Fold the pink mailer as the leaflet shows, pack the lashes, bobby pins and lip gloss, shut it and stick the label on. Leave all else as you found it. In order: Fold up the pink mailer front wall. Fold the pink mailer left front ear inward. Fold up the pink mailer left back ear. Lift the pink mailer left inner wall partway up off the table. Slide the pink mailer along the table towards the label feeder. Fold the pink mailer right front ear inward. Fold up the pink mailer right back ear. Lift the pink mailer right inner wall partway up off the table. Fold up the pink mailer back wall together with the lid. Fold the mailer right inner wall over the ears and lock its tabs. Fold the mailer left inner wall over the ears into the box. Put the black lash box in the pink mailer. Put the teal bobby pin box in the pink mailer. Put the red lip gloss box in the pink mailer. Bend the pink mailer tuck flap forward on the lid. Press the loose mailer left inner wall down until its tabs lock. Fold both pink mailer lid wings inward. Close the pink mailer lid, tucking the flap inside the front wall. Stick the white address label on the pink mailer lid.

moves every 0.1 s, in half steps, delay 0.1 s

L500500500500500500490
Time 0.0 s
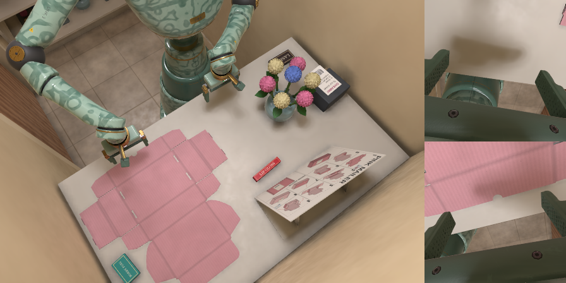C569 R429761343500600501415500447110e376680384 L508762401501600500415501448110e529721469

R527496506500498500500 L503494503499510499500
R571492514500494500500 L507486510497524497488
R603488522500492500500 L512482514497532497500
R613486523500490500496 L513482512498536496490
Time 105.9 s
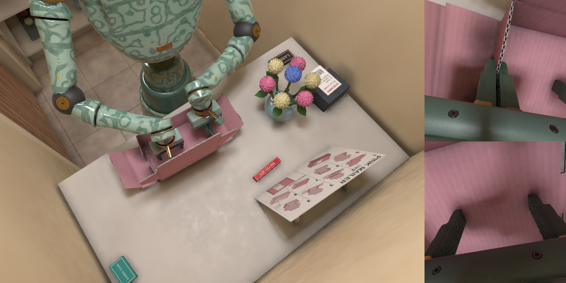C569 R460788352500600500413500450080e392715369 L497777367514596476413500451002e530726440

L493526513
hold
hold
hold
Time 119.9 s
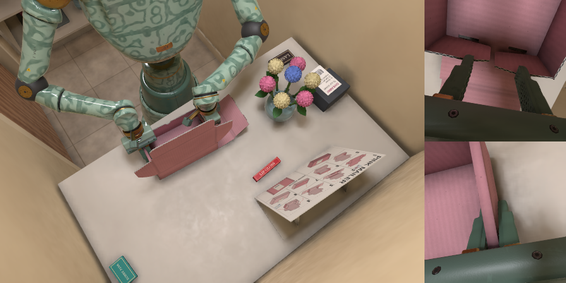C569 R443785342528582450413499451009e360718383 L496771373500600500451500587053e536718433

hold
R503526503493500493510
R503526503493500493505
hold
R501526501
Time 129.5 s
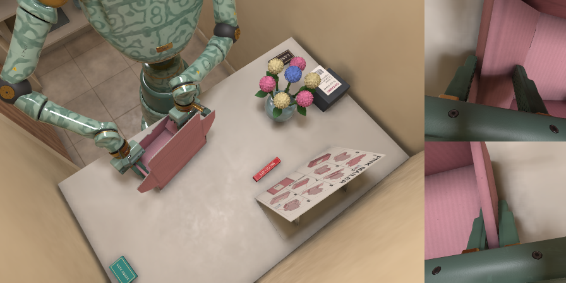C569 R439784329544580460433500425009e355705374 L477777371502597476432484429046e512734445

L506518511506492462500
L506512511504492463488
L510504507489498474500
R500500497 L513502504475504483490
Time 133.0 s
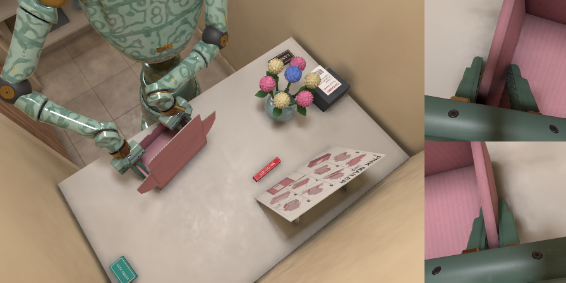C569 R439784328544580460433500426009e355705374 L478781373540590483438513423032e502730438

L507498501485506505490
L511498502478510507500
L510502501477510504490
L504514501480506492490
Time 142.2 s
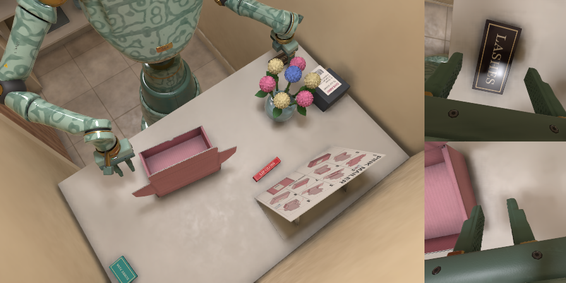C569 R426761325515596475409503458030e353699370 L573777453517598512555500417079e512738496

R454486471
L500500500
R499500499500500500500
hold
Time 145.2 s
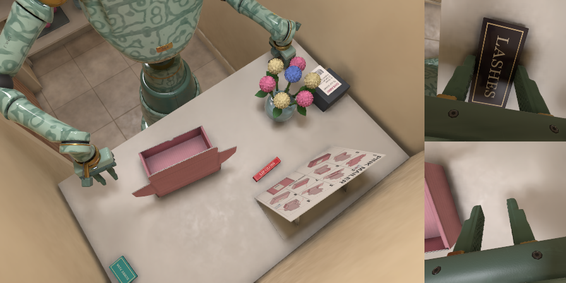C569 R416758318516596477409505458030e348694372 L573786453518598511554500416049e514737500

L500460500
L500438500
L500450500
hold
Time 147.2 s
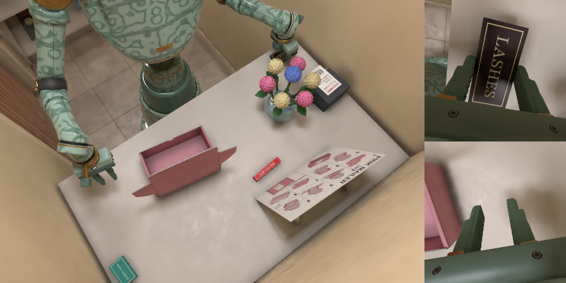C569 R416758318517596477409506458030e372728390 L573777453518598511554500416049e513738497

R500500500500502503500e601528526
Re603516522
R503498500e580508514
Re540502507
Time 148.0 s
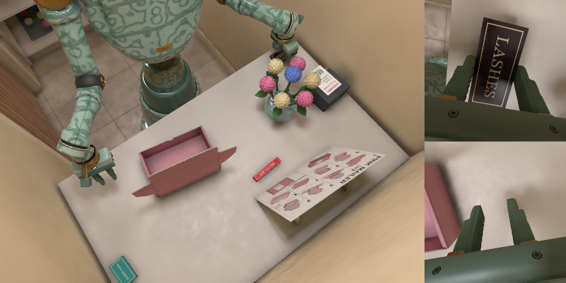C569 R416758318516596477409505458030e397735396 L573777453518598511554500416049e513738497

Le521490522
Le546478545
Le560468556
L500500500e567462554
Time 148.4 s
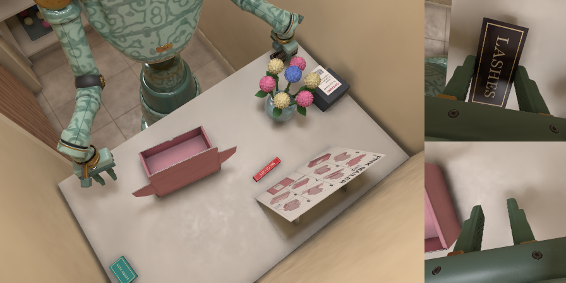C569 R416758318516596477409505458030e397734396 L573777453518598512554500416049e518736501

Le571454550
L500498500499500501500e572448545
Le574444538
R499500501 Le575440531
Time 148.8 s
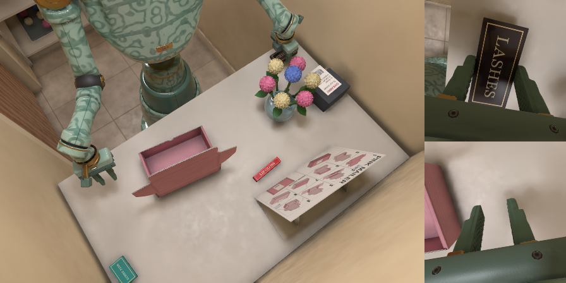C569 R416758318516596477409505458030e397734396 L573777453518598511554500416049e536724513

L500480500e567442524
L497436500e554448518
L488410495499508501500
L471422487499522504500
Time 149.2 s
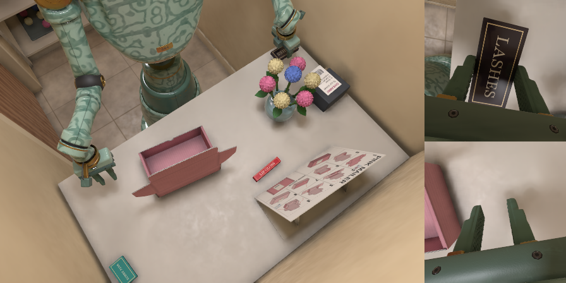C569 R416758318516596477409505458030e397734396 L573769452518598511554500416049e546715517

L458448480500534506500
L500500500500500500500
hold
hold
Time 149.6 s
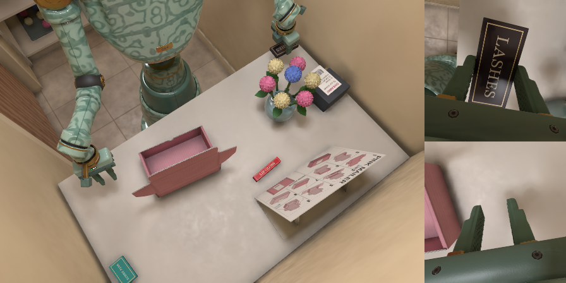C569 R416758318516596477409505458030e397734396 L571764451518598510550500414049e549712518

L501500501
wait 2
Le486516498
Le470532491
Le464538489
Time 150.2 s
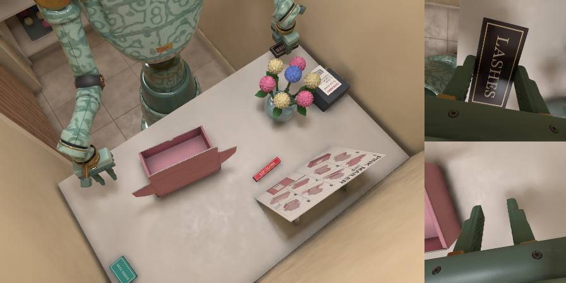C569 R416758318516596477409505458030e397734396 L571764452517598510550500414049e546715517

hold
hold
hold
R501500493499500499500
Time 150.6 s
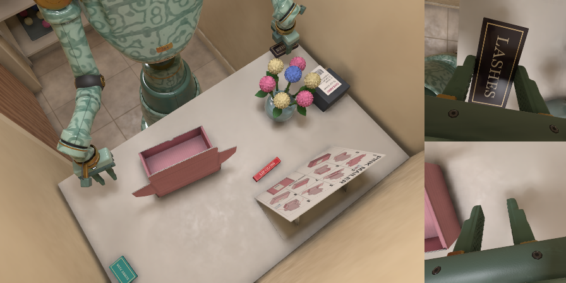C569 R416758318516596477409505458030e397735396 L571764452517598510550500414049e543718516

R504504455488496495500
R507508413478490491500
R507510392473488491500
R508510388470490491500
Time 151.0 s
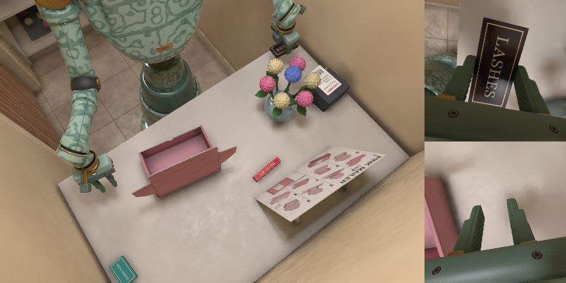C569 R417759310520594471411505455030e393733392 L571764452518598510550500414049e543718516

R508508388470490491500
R507508395471490490500
R503504432480494495500
R499500475490498499500
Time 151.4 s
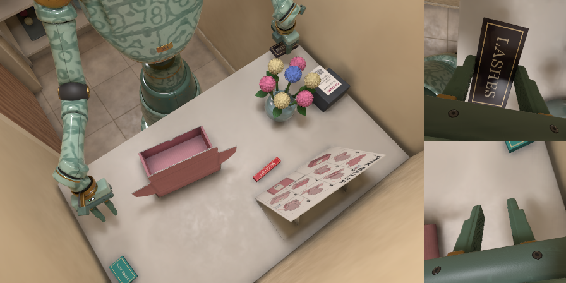C569 R419761287528585456415501448030e389726381 L571764452518598510550500414049e543718516

hold
hold
R500500500
R501502501 L501498501
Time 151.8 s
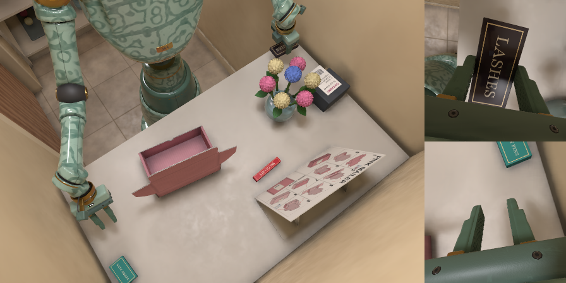C569 R419761284529583452415499447030e388725380 L571764452518598510550500414049e543718516

R504500504 L503498503 B501498500
R506498505 L506500505 B501497500
R506500505 L505500507 B502495500
R509502508 L507500510 B502494500
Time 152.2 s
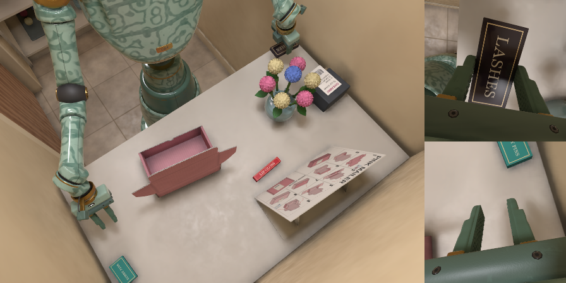C569 R419761284529583452415499447030e388725380 L571764452518598510550500414049e543718516

R512500511 L510498512 B503493500
R513500512 L512498514 B503492499
R516498515 L513500515e490502507 B503491499
R516500515 L515500516 B503490500
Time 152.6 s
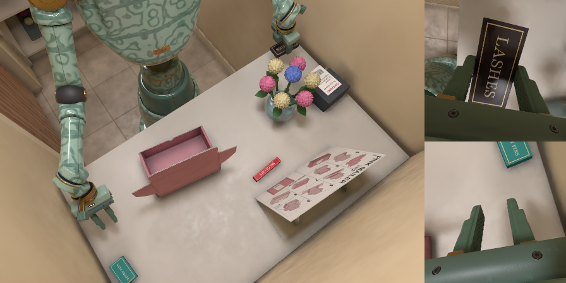C569 R419762284529583452415499447030e387727380 L571764452517598510550500413049e540717515

R516500518 L516500518 B504489500
R521498519 L519498520 B505488499
R522500520 L519498520 B505487499
R522500520 L521500522 B505486500
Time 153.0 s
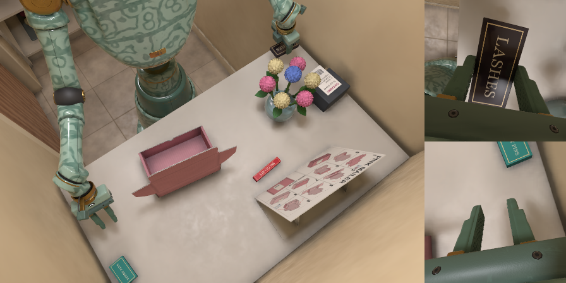C569 R419761284529583452415499448030e384729379 L571764452517598510550500413049e534716513

R521500522 L522500523500498500500 B505486500
R525500523 L522498526 B506485499
R528500523 L525500526 B506484499
R526500522 L524500525 B506484499
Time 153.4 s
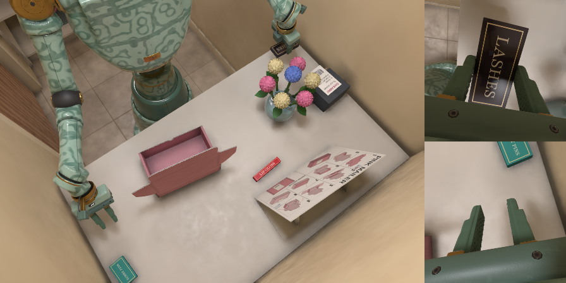C569 R419761284529583452415499448030e382731378 L571764452517598510551500414049e530715512

R526500524501498499500 L525498526 B506484499
R527500527 L525498529 B506484499
R526500524 L527500527 B506483499
R528500526 L525500526 B506483500
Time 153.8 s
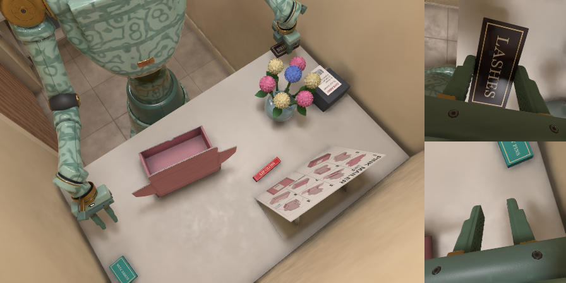C569 R419761284530583453415500447030e379732376 L572764452517598510550500414049e524714508

R526500524 L522498526e492502503 B507483500
R526500524 L524498527 B506484499
R526498524 L525500526 B506484499
R526500524 L525500526 B506485499
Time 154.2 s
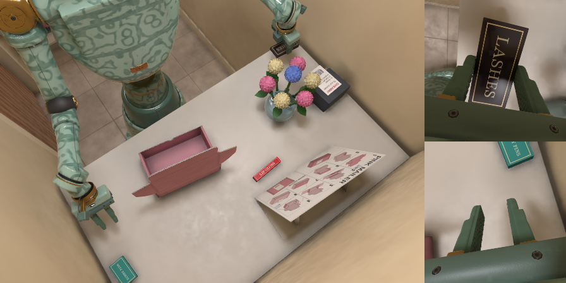C569 R419762284529583453415500447030e376734375 L572764452517598510550500413049e516714503

R525500523 L524498525 B506485499
R523500522 L522500523 B505485499
R522498520 L521500522 B505486500
R521500519 L518498522 B505487500
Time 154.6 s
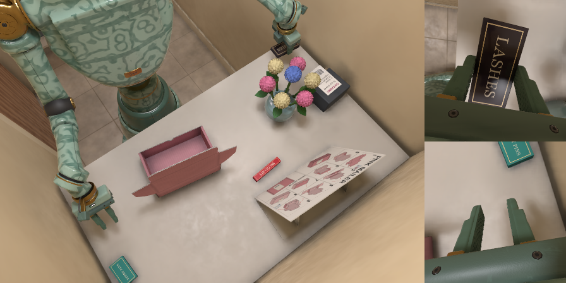C569 R419762284529583453415500448030e374735374 L572764452517598510550500413049e513713500

R521500519 L519498520 B505488499
R519500518 L518500519 B504489499
R516498515 L515500516 B504490500
R515500514 L513498515 B503491500
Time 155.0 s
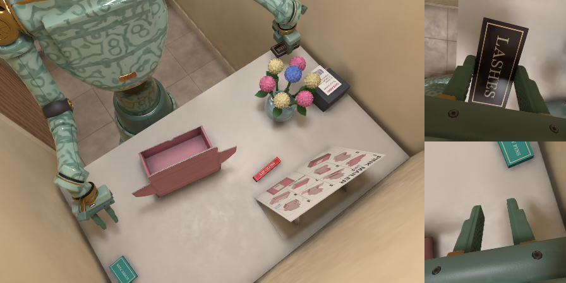C569 R420762284529583453415500448030e373736372 L572764452517598510550500413049e509713496

R513500512 L513498512 B503492500
R512500511 L512500511500498500500 B503493499
R507498510 L507500510 B502494499
R507500507 L505498507 B502495500
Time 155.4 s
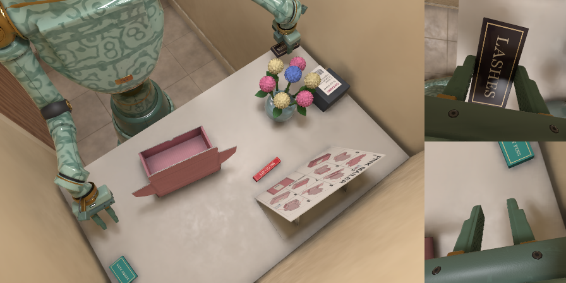C569 R420761284529583452415500448030e372736371 L572764452517598510550500413049e507712494

L503498506
R503500503 L503500503 B501498500
hold
hold
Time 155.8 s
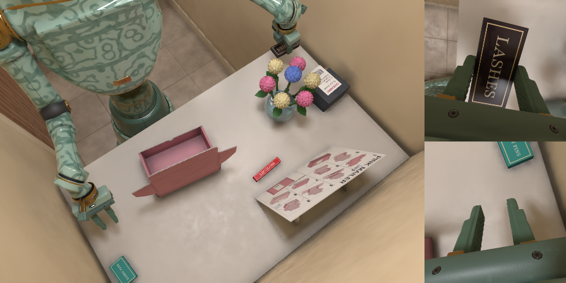C569 R420762283529583453415500448030e371736371 L572764452517598510550500414049e506712493

L499498501
hold
hold
hold
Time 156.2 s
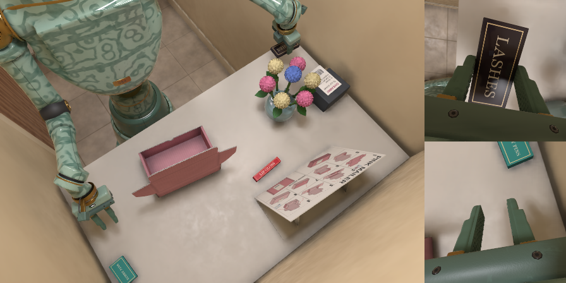C569 R420762283529583453415500448030e371736371 L572764452517598510550500414049e506712493

hold
R500498500 L500496500
Re506514497 Le503506503
Re510524495 L500498500e504514504
Re511528497 Le505516507
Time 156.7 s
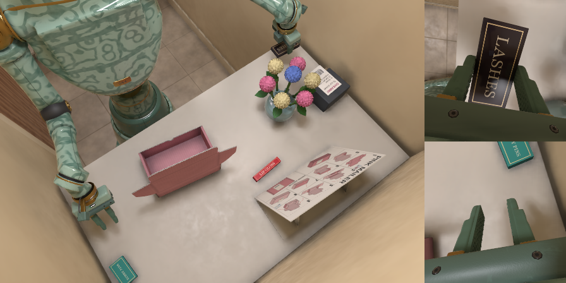C569 R420762284529583452415500448030e371737371 L572764452517598510550500414049e507712493

R500498500e510520495 L500498500e504510504
Re506512497
hold
hold
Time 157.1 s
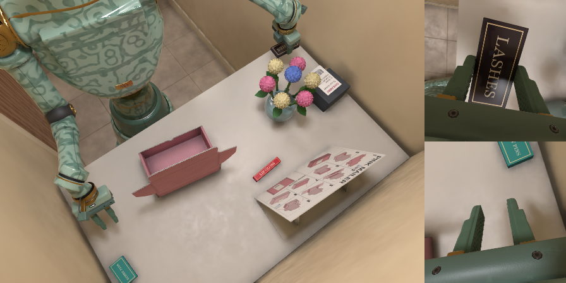C569 R420762284529583452415500448030e373742370 L572764452517598510550500414049e507715494

L500500500
hold
hold
L476488491
L443474477
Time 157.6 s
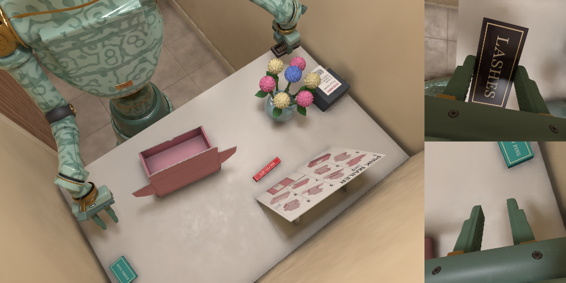C569 R420762284529583452415500448030e373742370 L571764451517598510550500414049e507715494

L415474465
L401486460
L395494457e479496516
L395496454e486496512
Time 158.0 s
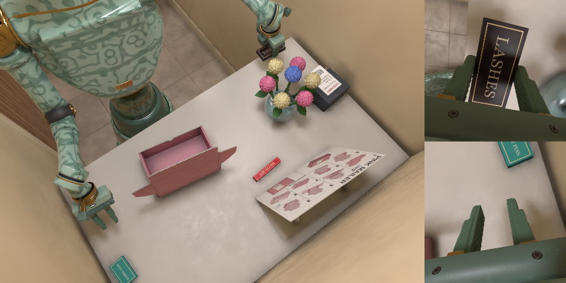C569 R420762284529583452415500448030e373742370 L554760444518598510550500414049e504713498

L395496452499502501500e499494504
L398496449500506503500e514492497
L411498440499516504500
L429498429500528506500
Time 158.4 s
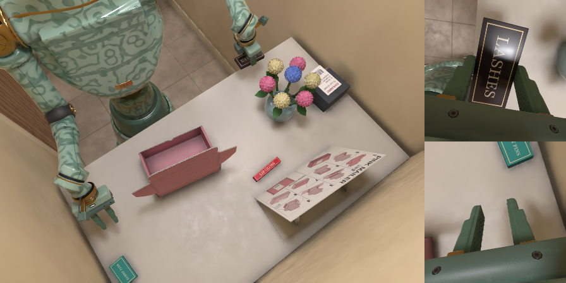C569 R420761284529583452415500448030e373742370 L533759434518598509547500412049e503712499

L445500424499536507500
L456500424499538507500e561508442
L460500425497538506500e554512436
L460498425499540504500e548516430
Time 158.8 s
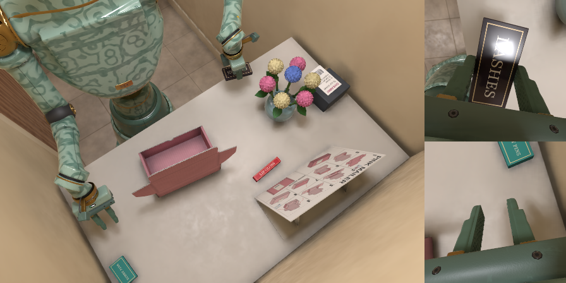C569 R420762284529583452415500448030e373742370 L522759419516599505525501403049e515711490

L460498425499540504500
L460498425499540504500
L462500426497540503500
L460498425497540503500e501542425
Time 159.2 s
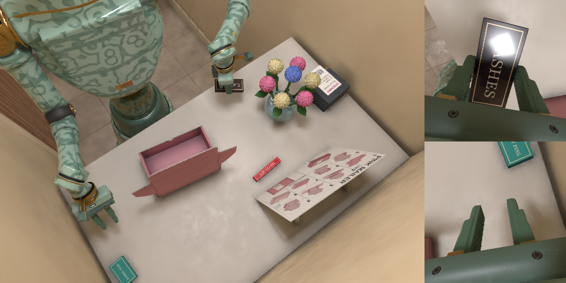C569 R420762284529583452415500448030e373741370 L515759404515599501497501400049e524715475

L460498425497540503500e493544422
L459498424497540503500e496534422
L462498426497540500500e503520423
L463498428497538500500e497520427
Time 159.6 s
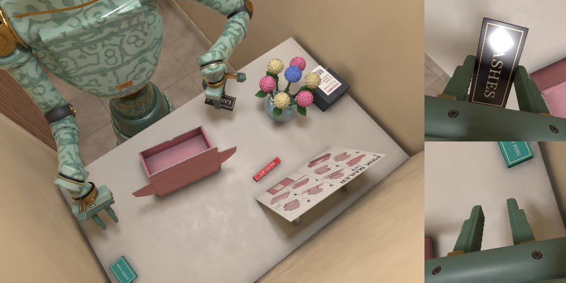C569 R420762283529583452415500448030e373741370 L507759389513599496469500405049e524723459

L462498426497540500500e496516425
L460498428497540500500e493512428
L460498428496538499500
L460500428496538499500
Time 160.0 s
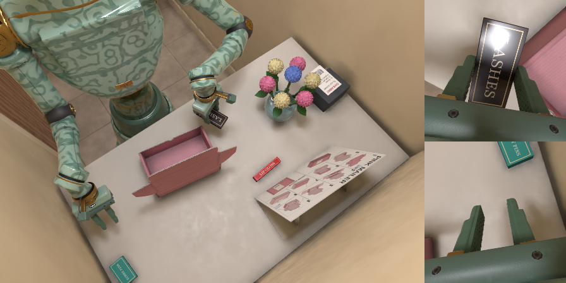C569 R420762283529583452415500448030e373742370 L499759374512599491443499418049e523726443

L462498429496538499500
L462498429497540497500
L463498428496538496500e458518439
L462500429496538496500e454518444
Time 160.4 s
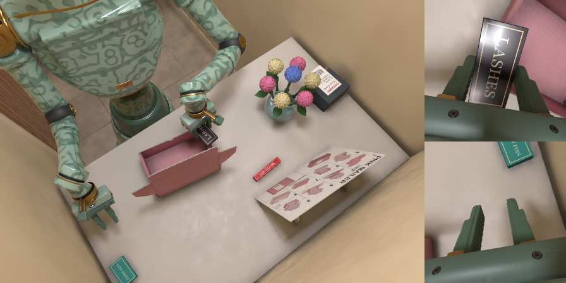C569 R420762283529583452415500448030e373742370 L491759359510598486423499437049e517729429

L464522436496534496500e450520459
L470552445497530497500
L480582465496520499500
L492600488497508500500
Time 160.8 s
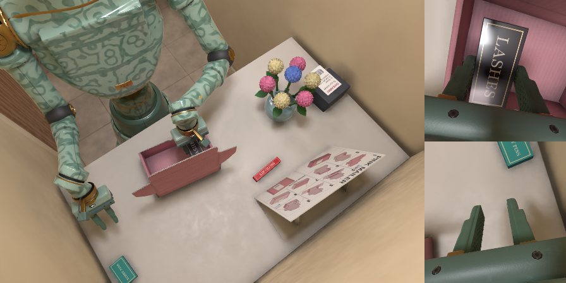C569 R420762283529583452415500448030e373742370 L484766346509598482410500456049e507733419

L500596500
L502582504
L502552504
L502524504499500499509
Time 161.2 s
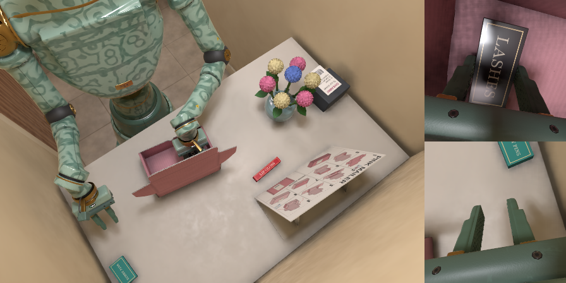C569 R420762283529583453415500448030e373742370 L484784345509598482409500458049e504736422

hold
hold
hold
R506502481500498500503 L500454500
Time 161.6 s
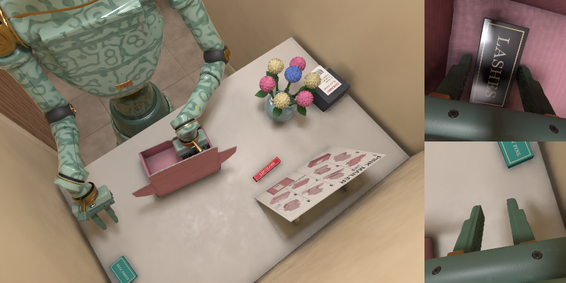C569 R420762283529583453415500448030e373742370 L484786345509598481409501458058e504736423

R513504463500498500516 L501410501
R515504454500498500500 L509388503
R515504454500498500514 L521396506503504500500e528478479
R515504457500496500500 L553426516504514498500e547472497
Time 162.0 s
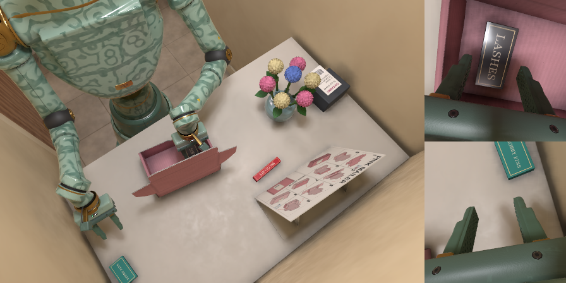C569 R422763276530583453416500447059e374739365 L485769346509598481409500459058e505735422

R517504458500496500513 L583460525507524498500e560470523
R518504457 L603484533507528498500e560472542
R517504455499498499514 L606496533507528498500
R514506456499496499500 L599500529507530495500
